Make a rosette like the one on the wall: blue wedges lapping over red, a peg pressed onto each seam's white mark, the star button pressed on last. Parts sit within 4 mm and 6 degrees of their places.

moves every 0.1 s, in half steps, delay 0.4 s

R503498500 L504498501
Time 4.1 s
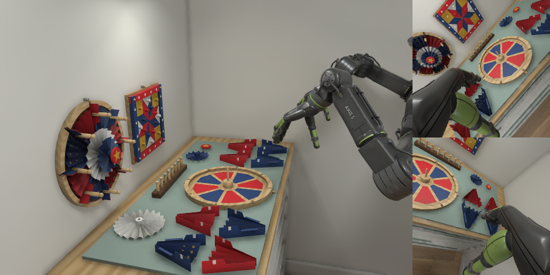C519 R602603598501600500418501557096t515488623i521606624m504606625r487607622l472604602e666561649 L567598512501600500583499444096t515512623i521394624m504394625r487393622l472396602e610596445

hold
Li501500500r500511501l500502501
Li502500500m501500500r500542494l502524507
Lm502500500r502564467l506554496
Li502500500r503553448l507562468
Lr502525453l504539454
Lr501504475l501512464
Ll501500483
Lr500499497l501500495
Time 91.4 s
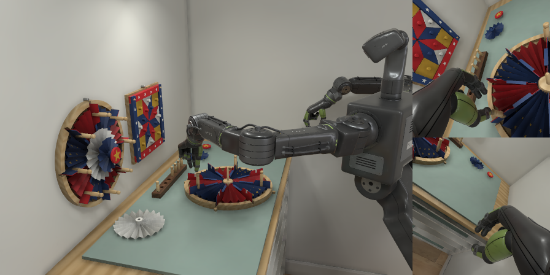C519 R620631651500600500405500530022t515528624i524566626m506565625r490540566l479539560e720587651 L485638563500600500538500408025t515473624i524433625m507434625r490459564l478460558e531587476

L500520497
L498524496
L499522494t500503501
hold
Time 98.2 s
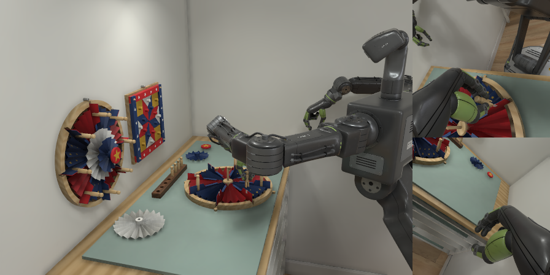C519 R620631651500600500405500530022t515528624i524566626m506565625r490540566l479539560e720587652 L532640544500600500412500453004t515464623i524445625m506445625r490457556l478458551e535590467

L503522500
L503520500
L501518498
L501520498
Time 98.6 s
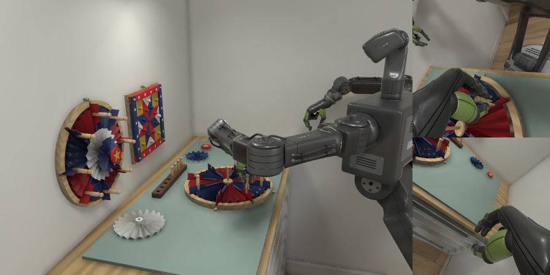C519 R620631651500600500405500530022t515528624i524566626m506565625r490540566l479539560e720587651 L532644544499600501411500454004t515464623i524445625m506445625r490457556l478458551e535591467

hold
L502510497500500500500
hold
hold
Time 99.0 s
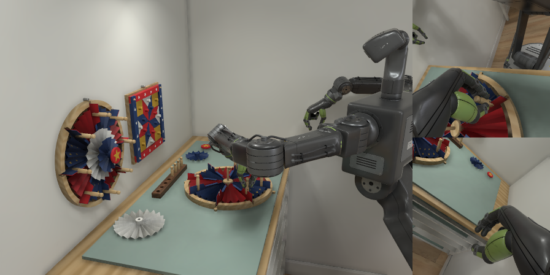C519 R621631651500600500405500530022t515528624i524566626m506565625r490540566l479539560e720587651 L532648544499600501411500454004t515464623i523446625m506445625r490457556l478458551e535591467

L501502498t500491498i499504499m500504499
L501498498500500500500t500497499i500501499m500501499
Lt500501500i500499500m500499500
Lt500503500i500497500m500497500
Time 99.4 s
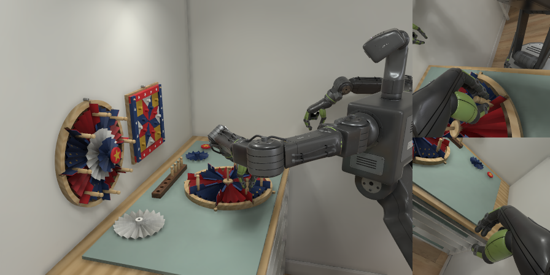C519 R621631651500600500405500530022t515528624i524566626m506565625r490540566l479539560e720587651 L533648544499600502411500454004t515464623i523446625m506445624r490457556l478458551e535592467

L501494498t500505500i500495500m500495500
L501484498t500509500i501489500m500489500r500502504l500502504
L501468498t500506500i500490500r500501504l500501503
L501456498t500502501i500494501m500494501r500502507l501502506
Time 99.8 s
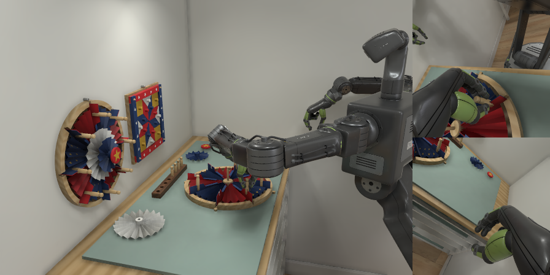C519 R621631651500600500405500530022t515528624i524566626m506565625r490540566l479539560e720587652 L533648544499600502411500454006t515466624i524445625m506444625r490457556l478458551e535592467

L504456501l501501504
L509464505r500500504l500500503e502488501
L522478517498500499500r500500502l500500502e497488510
L530492526497500498500r500500502l500500502
